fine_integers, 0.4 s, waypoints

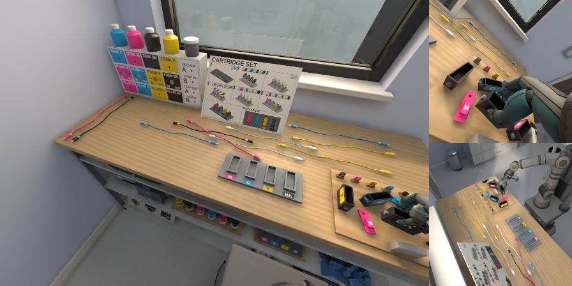R 351 -215 101, -1 0 -100, 98 -21 -1, 21, tips 13 23 104, 20 56 105, 5 56 105. Base. Camera 14 187 552, 65 25 -72, 36 -93 0
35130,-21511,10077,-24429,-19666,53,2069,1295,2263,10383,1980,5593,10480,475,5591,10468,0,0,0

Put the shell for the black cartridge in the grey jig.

38235,-11336,11249,-28790,-12645,-31,591,1467,4073,9819,1888,4764,10248,526,4769,10113,2,4,-1
